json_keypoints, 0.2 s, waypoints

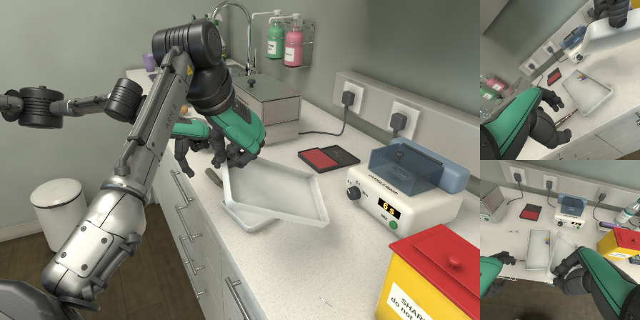R 550 -68 211, -16 41 -90, 93 -24 -28, 0, tips 15 41 124, 24 52 126, 7 54 125, -10 43 56, -22 42 51. L 555 86 106, 18 2 -98, -98 -2 -18, 44, tips 15 -17 124, 23 -76 125, 6 -76 125, -10 -41 66, -22 -40 59. Camera 370 -529 491, 35 79 -50, 91 -41 -1
{"right": {"points": [569.4, -116.9, 318.3, 540.3, -65.6, 213.3, 558.9, -70.3, 207.8], "thumb": [15.4, 40.9, 124.3], "index": [24.0, 52.1, 126.2], "middle": [6.7, 54.1, 125.4], "ring": [-10.0, 42.7, 55.6], "little": [-21.8, 41.6, 50.5]}, "left": {"points": [532.6, 84.4, 224.3, 523.0, 85.6, 100.4, 586.3, 87.0, 112.3], "thumb": [15.2, -16.9, 124.1], "index": [23.5, -76.3, 125.5], "middle": [6.1, -76.3, 125.3], "ring": [-9.7, -40.7, 66.2], "little": [-21.7, -39.7, 58.8]}}

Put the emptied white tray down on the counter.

{"right": {"points": [567.5, -114.3, 299.2, 546.0, -76.2, 187.0, 565.8, -80.3, 183.7], "thumb": [22.6, 68.4, 111.4], "index": [18.4, 33.2, 116.9], "middle": [5.9, 44.4, 120.6], "ring": [-10.5, 42.2, 56.0], "little": [-21.4, 41.6, 50.6]}, "left": {"points": [511.1, 131.0, 235.1, 500.5, 132.0, 111.3, 563.5, 133.5, 122.5], "thumb": [15.3, -16.4, 124.0], "middle": [6.2, -76.4, 125.3], "ring": [-9.7, -40.8, 66.3], "little": [-20.7, -38.7, 59.8]}}
